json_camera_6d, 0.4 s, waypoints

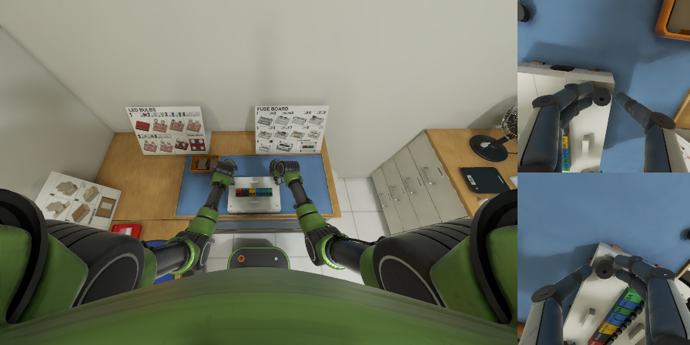R 95 30 1033, 0 45 89, 51 77 -39, 32, tips 0 -25 145, 12 23 146, -12 24 147. L -149 32 1032, 0 46 89, -4 -89 46, 31, tips 0 25 145, 12 -24 146, -12 -23 146. Base. Head 0 63. Camera 1027, 0 -45 -89
{"right": {"position": [0.095, 0.030, 1.033], "rotation": [0.860, -0.456, 0.228, 0.510, 0.767, -0.389], "gripper": 0.032, "thumb": [0.000, -0.025, 0.145], "index": [0.012, 0.023, 0.146], "middle": [-0.012, 0.024, 0.147]}, "left": {"position": [-0.149, 0.032, 1.032], "rotation": [-0.999, 0.039, -0.020, -0.043, -0.889, 0.456], "gripper": 0.031, "thumb": [0.000, 0.025, 0.145], "index": [0.012, -0.024, 0.146], "middle": [-0.012, -0.023, 0.146]}, "base": [0.000, 0.000, 0.000], "head": [0.001, 1.098]}

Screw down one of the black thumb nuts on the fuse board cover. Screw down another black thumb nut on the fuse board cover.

{"right": {"position": [0.094, 0.030, 1.032], "rotation": [0.347, -0.838, 0.421, 0.938, 0.306, -0.164], "gripper": 0.032, "thumb": [0.000, -0.025, 0.145], "index": [0.012, 0.024, 0.146], "middle": [-0.012, 0.024, 0.147]}, "left": {"position": [-0.151, 0.032, 1.030], "rotation": [-0.748, 0.590, -0.303, -0.663, -0.667, 0.339], "gripper": 0.031, "thumb": [0.000, 0.025, 0.145], "index": [0.012, -0.024, 0.146], "middle": [-0.012, -0.023, 0.146]}, "base": [0.000, 0.000, 0.000], "head": [0.002, 1.097]}
